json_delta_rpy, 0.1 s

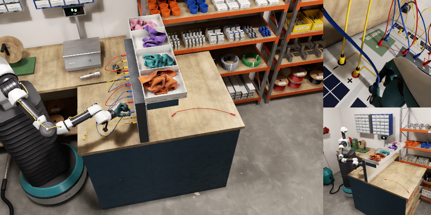R 575 -576 181, 85 -48 -21, 43 87 -26, 1, tips 18 34 106, 19 57 107, 7 44 68, -10 40 61, -21 40 55. Base. Camera -55 -1807 1691, 39 55 -73, 80 -60 -3

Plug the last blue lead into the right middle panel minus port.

{"arm": {"position": {"x": 3.1, "y": -1.6, "z": 0.2}, "grip": 0.00, "middle": {"middle_x": 0.0, "middle_y": 0.0, "middle_z": -1.5}, "ring": {"ring_x": 0.0, "ring_y": 0.5, "ring_z": -1.3}, "little": {"little_x": -0.5, "little_y": 0.8, "little_z": -1.6}}}
